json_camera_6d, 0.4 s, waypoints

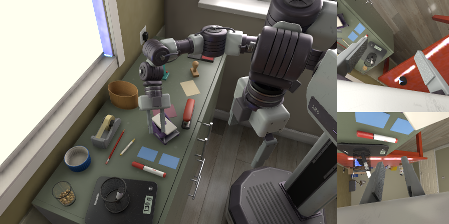R -40 77 937, 10 99 -4, 96 -9 28, 35. L 167 61 559, 0 66 75, 26 73 -63, 104. Camera 871, 1 -66 -75
{"right": {"position": [-0.040, 0.077, 0.937], "rotation": [-0.276, 0.064, 0.959, 0.956, -0.087, 0.280], "gripper": 0.035}, "left": {"position": [0.167, 0.061, 0.559], "rotation": [0.965, -0.196, 0.176, 0.263, 0.728, -0.633], "gripper": 0.104}}

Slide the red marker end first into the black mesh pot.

{"right": {"position": [-0.051, 0.121, 0.925], "rotation": [-0.589, -0.195, 0.784, 0.805, -0.224, 0.549], "gripper": 0.032}, "left": {"position": [0.167, 0.061, 0.559], "rotation": [0.965, -0.195, 0.177, 0.263, 0.729, -0.632], "gripper": 0.104}}
